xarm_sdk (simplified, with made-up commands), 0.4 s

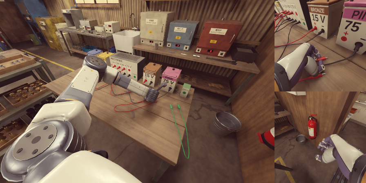R 525 -289 302, 42 28 -86, 55 -84 0, 22, tips 15 29 124, 21 65 126, 4 65 125, -12 66 122, -28 68 109. L 631 298 -3, 47 -20 -86, -40 -92 0, 0, tips 19 -34 106, 19 -56 108, 6 -43 68, -10 -40 61, -21 -39 55. Base. Head 39 41. Camera 116 52 547, 59 47 -66, 62 -78 0
right.set_servo_cartesian([525.0, -288.9, 302.3, -179.8, -30.5, 33.2])
right.set_gripper_position(191)
right.move_thumb(15.1, 28.7, 124.4)
right.move_index(21.0, 65.2, 125.7)
right.move_middle(4.1, 65.3, 125.0)
right.move_ring(-12.4, 66.2, 121.8)
right.move_little(-27.5, 67.8, 109.2)
left.set_servo_cartesian([630.8, 298.0, -2.8, 179.8, -30.7, -23.2])
left.set_gripper_position(4)
left.move_thumb(18.6, -34.3, 106.3)
left.move_index(18.9, -56.1, 108.0)
left.move_middle(6.3, -43.4, 68.3)
left.move_ring(-9.9, -40.4, 60.8)
left.move_little(-20.8, -39.3, 55.2)
base.move(0.0, 0.0, 0.0)
head.move(38.6, 41.2)

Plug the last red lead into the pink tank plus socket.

right.set_servo_cartesian([525.2, -288.8, 302.3, -179.8, -30.4, 33.2])
right.set_gripper_position(189)
right.move_thumb(15.0, 28.4, 124.4)
right.move_index(21.0, 65.1, 126.0)
right.move_middle(4.1, 64.8, 125.5)
right.move_ring(-12.5, 66.4, 121.8)
right.move_little(-27.4, 67.7, 109.2)
left.set_servo_cartesian([628.4, 299.4, 3.3, 179.8, -30.7, -23.0])
left.set_gripper_position(0)
left.move_thumb(19.5, -49.6, 97.9)
left.move_index(21.6, -41.0, 98.6)
left.move_middle(6.3, -43.4, 64.3)
left.move_ring(-9.9, -41.3, 57.1)
left.move_little(-21.2, -40.3, 52.6)
